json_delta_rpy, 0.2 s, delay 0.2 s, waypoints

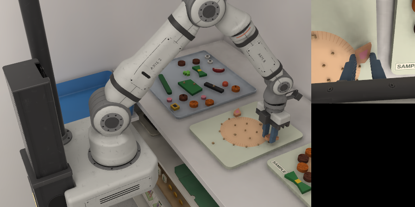R 566 -136 887, 0 0 -100, 2 -100 0, 25. Base. Camera -240 -937 1808, 35 73 -58, 89 -45 -3

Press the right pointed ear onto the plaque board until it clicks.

{"arm": {"position": {"x": 2.7, "y": 0.9, "z": -4.0}, "rotation": {"roll": 0.0, "pitch": 0.1, "yaw": -2.5}, "grip": 0.00}}
